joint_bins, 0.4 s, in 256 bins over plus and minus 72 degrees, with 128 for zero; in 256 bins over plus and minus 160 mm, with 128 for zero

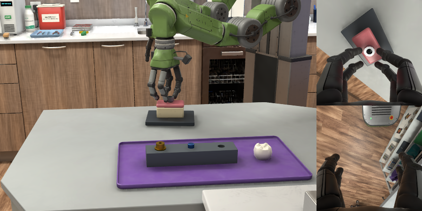R joints -9 -54 86 80 120 147 40, 357 -152 107, 0 0 -100, 0 100 0, 126, tips 18 -74 147, 18 74 147, -18 74 147, -18 -74 147. L joints 0 -5 57 60 58 -146 -96, 518 200 81, -1 0 -100, 90 44 -1, 30, tips 18 23 146, 18 -23 146, -18 -21 146, -18 21 146. Torso joints 793. Base. Camera 1099 1287 449, -43 -85 -31, -89 46 -1

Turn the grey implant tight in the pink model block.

128 128 128 128 128 128 128 255 128 128 128 128 128 128 128 128 128 128 128 128 131 126 142 110 118 142 204 61 128 128 128 128 128 128 128 128 128 128 129 129 128 128 128 128
